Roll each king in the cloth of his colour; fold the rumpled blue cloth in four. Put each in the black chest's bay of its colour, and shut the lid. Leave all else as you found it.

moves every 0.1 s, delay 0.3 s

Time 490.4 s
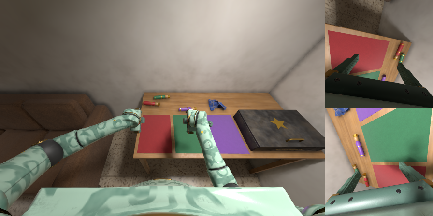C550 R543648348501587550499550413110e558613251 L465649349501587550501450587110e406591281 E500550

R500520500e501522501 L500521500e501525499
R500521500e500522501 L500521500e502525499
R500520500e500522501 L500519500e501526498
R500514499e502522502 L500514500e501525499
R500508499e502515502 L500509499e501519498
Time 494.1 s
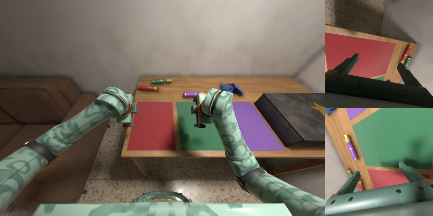C550 R542605333501587550499550413110e576606264 L465605334501587550501450587110e404587281 E500550

Re510500511
Re508499508 L501501500
hold
hold
hold
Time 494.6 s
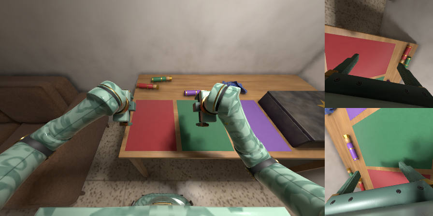C550 R542598330501587550499550413110e584600271 L465598331501587550501450587110e404583283 E500550

hold
L501502517499501500460
L502504535498502500460
L503505543497502500464
L503504543497502501500
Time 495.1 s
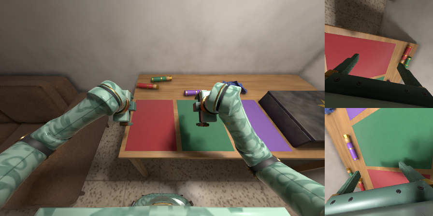C550 R542598330501587550499550413110e585600272 L465598332501587550501450587110e404583284 E500550

L503503542498502500500e521498513
L503504542498502500500
L504505542498502500500
L504503542498502500500
L503503542498503500500
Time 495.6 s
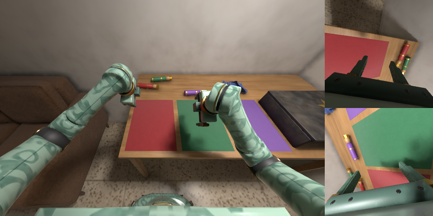C550 R542598330501587550499550413110e585600272 L467601354502589545504455589062e413583290 E500550

L503504543499503500500
L503504542499502500500
L504503542498502500500
L504503542498502500500
L503503538499502501500
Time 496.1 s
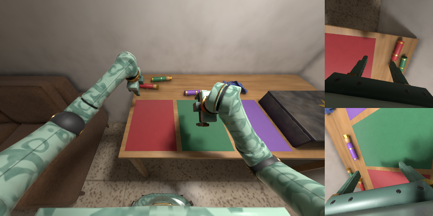C550 R542598330501587550499550413110e585600272 L468604379504592540508460591062e428574300 E500550

L501501525
L500499511
hold
L499499500500500500500
hold
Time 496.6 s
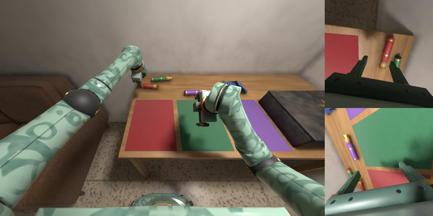C550 R542598330501587550499550413110e585600272 L470605394504593537511463592062e441560307 E500550

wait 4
L500499499
hold
hold
hold
L498500499 B500500499
L496500498 B501499498
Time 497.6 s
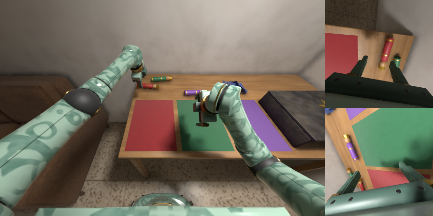C550 R542598330501587550499550413110e585600272 L470605395504593537511463592062e442559307 E500550

L493499496500499500500 B502499496
L490500495500498500500 B503498494
L487500493 B504498491
L484499492500498500500 B505497489
L482500491500497500500 B506497488
L479500489500497500500 B507496486
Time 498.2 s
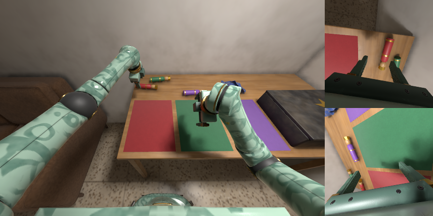C550 R542598330501587550499550413110e585600272 L465605393503593537509463592062e437563306 E500550

L477500487500497500500 B508496485
L475500486500497500500 B508495483
L473500485500496500500 B509495481
L471500483500496500500 B509494480
L469500482499496500500 B510494479
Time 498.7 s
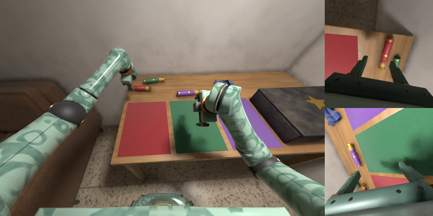C550 R542598330501587550499550413110e585600272 L455605387501593538505462592062e427568302 E500550

L468500481499496499500 B511494478
L468500480500495499500 B511494477
L466501478500495500500 B511494477
L466500476500495500500 B511493476
L466500475499495500500 B512493475
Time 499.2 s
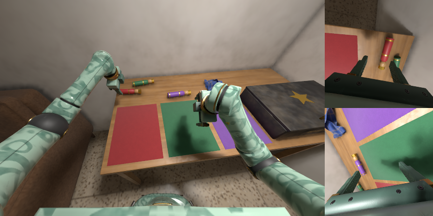C550 R542598330501587550499550413110e585600272 L437605377499593538497462592062e410575293 E500550

L467500476499495500500 B512493476
L467500475499495500500 B512493476
L467500474500495500500 B512493475
L469500474500496500500 B511494475
L470500474499496500500 B511494476
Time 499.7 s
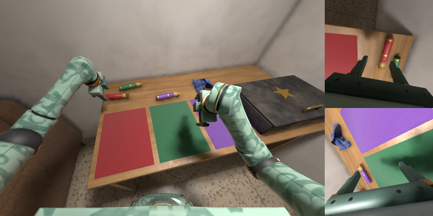C550 R542598330501587550499550413110e584600272 L421605365496593538489462592062e396577282 E500550

L470500474499495500500 B511494477
L472500475500495500500 B511494478
L473500475500496500500 B510494479
L475500475499496500500 B510494480
L477500476499496500500 B509494481
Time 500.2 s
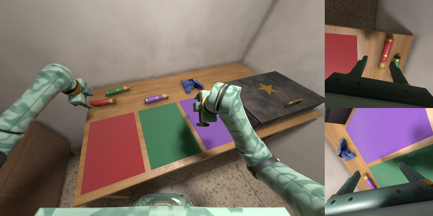C550 R542598330501587550499550413110e584600272 L405605352492593537482462591062e382575268 E500550

L480500479500496499500 B508495482
L481500480500497499500e487489477 B508496484
L483499481500497500500 B507496486
L485500484 B506496487
L488500486500498500500 B505497489
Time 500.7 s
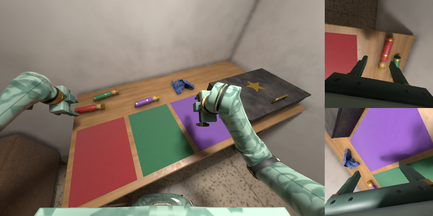C550 R542598330501587550499550413110e585600272 L392605339490593536475462589062e371568253 E500550

L490500488500498500500 B505498491
L491500490499498500500 B504498493
L494500493 B502499495
L497499496 B501499497
L498499497
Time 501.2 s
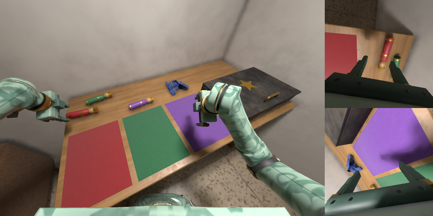C550 R542598330501587550499550413110e586600272 L385605332488593536472462588062e367561245 E500550

hold
hold
hold
L495509516496499498500
L490518532491499497500
L491522538489500496500
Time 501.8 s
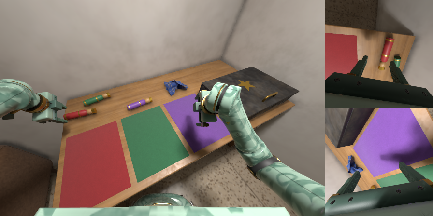C550 R542598330501587550499550413110e585600272 L385605331488593535471463588062e366559244 E500550

L493520533489500497500
L495519523489500497500
L497518515490499497500
L498519509494499498500
L499518505
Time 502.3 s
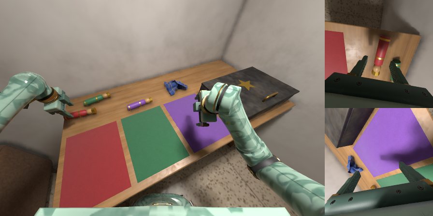C550 R542598330501587550499550413110e586600272 L380613345493597521469478592062e376571262 E500550

L499517502
L499517501
L499517501
L500515501500500500500
L500509500
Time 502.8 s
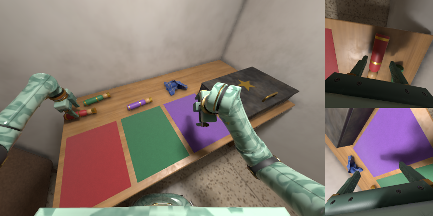C550 R542598330501587550499550413110e585600272 L379623350496599512467488594062e384574272 E500550

hold
hold
hold
L500499499500500500495
hold
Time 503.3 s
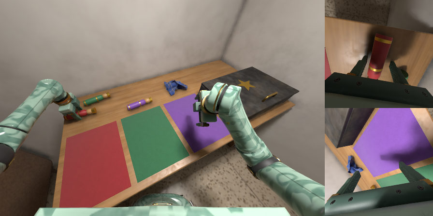C550 R542598330501587550499550413110e585600272 L379629350496599512467488594062e385576272 E500550

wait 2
L500500500500500500495
hold
L500499500500500500495
hold
L500499499500500500495
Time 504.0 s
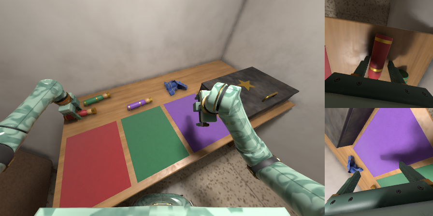C550 R542598330501587550499550413110e585600272 L379629350496599512467488594052e385576272 E500550

hold
L500500500500500500495
L500500500
L500500500500500500495
hold
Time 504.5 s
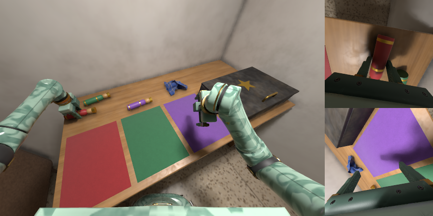C550 R542598330501587550499550413110e585600272 L379629350496599512467488594042e385576272 E500550

L500500499500500500495
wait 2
L502485497
L503472494
L505469492
L507476489
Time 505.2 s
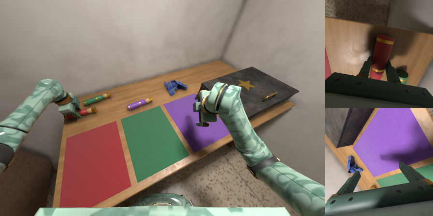C550 R542598330501587550499550413110e585600272 L379629350496599511467488594037e385576272 E500550

L510487485498499499500
L513495480496499498500
L517499474495499498500
L521499469494498498500
L524500464494498497500
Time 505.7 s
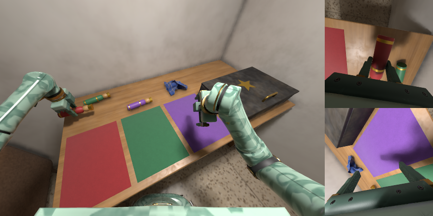C550 R542598330501587550499550413110e585600272 L383618344497599510466490594037e380572268 E500550

L527499460494498497500
L529499458494498497500e488492479
L530499456494498497500
L531499455494498497500
L531499454494498497500
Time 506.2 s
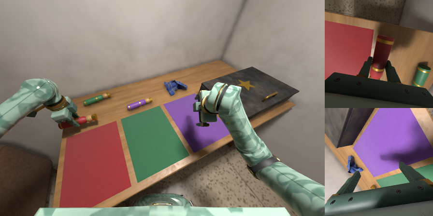C550 R542598330501587550499550413110e585600272 L395618326500600500463500593037e374569259 E500550

L529499457494498497500
L528500458494498497500
L526499461494498497500
L523499464494498497500
L520501468
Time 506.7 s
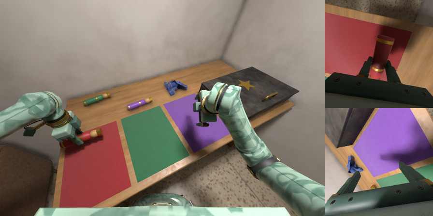C550 R542598330501587550499550413110e585600272 L410618303504599491460510591037e368562249 E500550

L519504469497500498500
L518506471
L516508473498500499500
L512509479
L509510484499500499500
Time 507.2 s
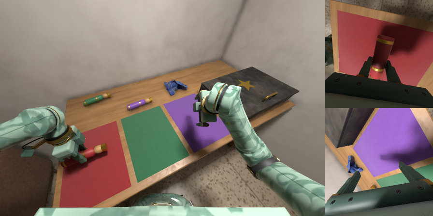C550 R542598330501587550499550413110e585600272 L421619286508598483459518589037e366558245 E500550

L505511490499500499500
L503512495
L501512498e503511497
L501512499
L500507499
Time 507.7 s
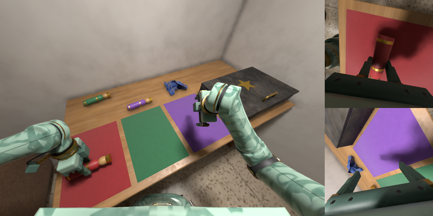C550 R542598330501587550499550413110e585600272 L426625277509598481459521589037e366560242 E500550

L500502499
hold
hold
L500501500500500500517
hold
hold
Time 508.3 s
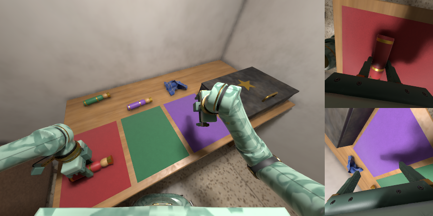C550 R542598330501587550499550413110e585600272 L426628276509598481459521589037e367563241 E500550

hold
L500499499
hold
hold
hold
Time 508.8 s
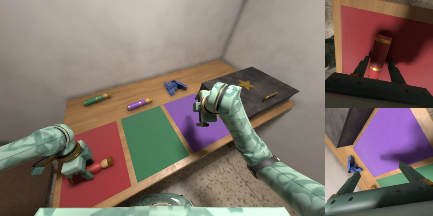C550 R542598330501587550499550413110e586600272 L426629276509598481459521589054e367563241 E500550

hold
hold
L500500501
hold
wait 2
L500486501
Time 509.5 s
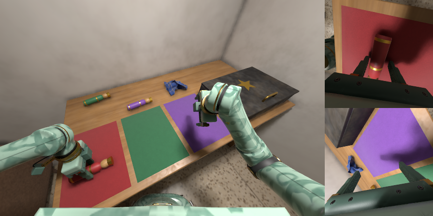C550 R542598330501587550499550413110e586600272 L426629277509598481459521589054e367563241 E500550

L499473502
L498472504
L498478505500500501500
L496485510502499502500
L494490515505499503500
L492493522507499503500
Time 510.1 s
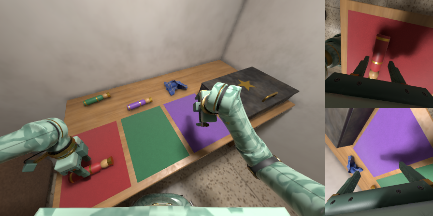C550 R542598330501587550499550413110e585600272 L426621278509598481459521589054e365558243 E500550

L491494528507499503500
L489495534507498504500
L488495540507498504500
L487495544507499504500
L486495547507499504500
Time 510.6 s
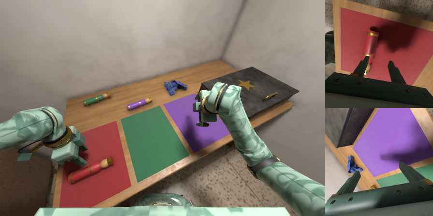C550 R542598330501587550499550413110e586600272 L422615289504600491457510590054e366559247 E500550

L485496549507499504500e513518520
L485497551507498504500e515519522
L484497552508498504500e516517524
L484497553508499504500e517515524
L484497552508499504500e519513525
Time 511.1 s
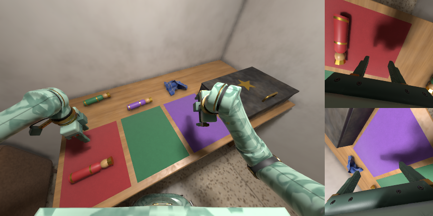C550 R542598330501587550499550413110e585600272 L415613314498600503454496589054e373568257 E500550

L485498549507499504500e520512524
L486499546507499504500
L487499544507498504500
L488500540
L488501538502499501500
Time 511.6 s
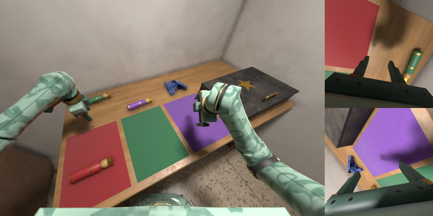C550 R542598330501587550499550413110e585600272 L407612341491598515453483586054e383574270 E500550

L489503536501499500500
L489505535500499500500
L489506533500499500500
L490507533500498500500
L490509534
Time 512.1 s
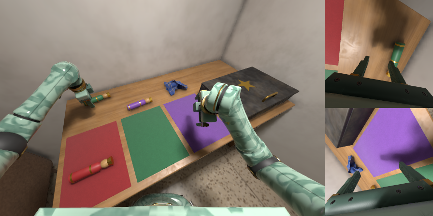C550 R542598330501587550499550413110e585600272 L401612360489598519451478584054e392574281 E500550

L490508531500499500500
L493505519
L497501507
hold
hold
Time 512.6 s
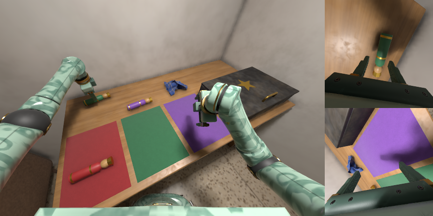C550 R542598330501587550499550413110e585600272 L395617377490598517448480583054e406566296 E500550

hold
hold
L498507500
L496515501
L496519501
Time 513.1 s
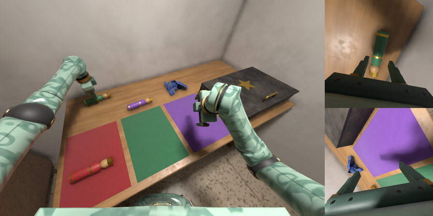C550 R542598330501587550499550413110e585600272 L395617379489598518448479583054e408564298 E500550

L496518501
L496518501
L496516502
L498510501
hold
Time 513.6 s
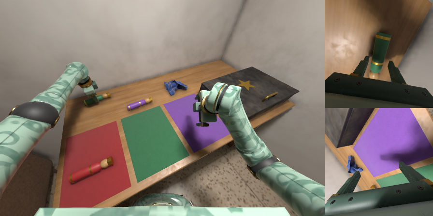C550 R542598330501587550499550413110e585600272 L392626380489598518448479583054e411564300 E500550

hold
hold
L500500499500500500495
hold
L500499500500500500495
hold
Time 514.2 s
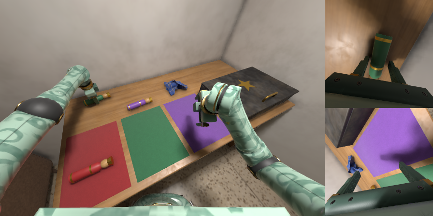C550 R542598330501587550499550413110e585600272 L392629380489598518448479583054e414563301 E500550

L501499500500500500495
hold
L500499499500500500495
hold
hold
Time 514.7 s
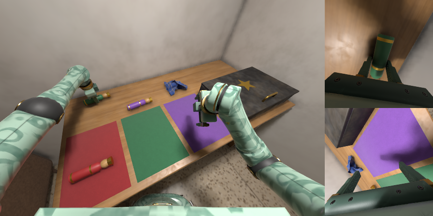C550 R542598330501587550499550413110e585600272 L392629380489598518448479583040e414562301 E500550

hold
L502483497
L504467493
L505464489
L508472488
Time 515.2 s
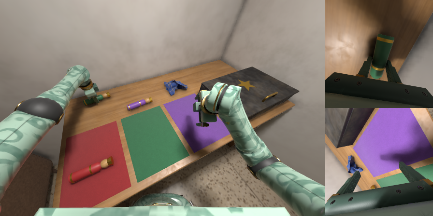C550 R542598330501587550499550413110e585600272 L392629380489598517448480583039e414563301 E500550

L512484487499501499500
L516493485498501499500
L522497482497501499500
L526498480497501499500
L531498477497502498500
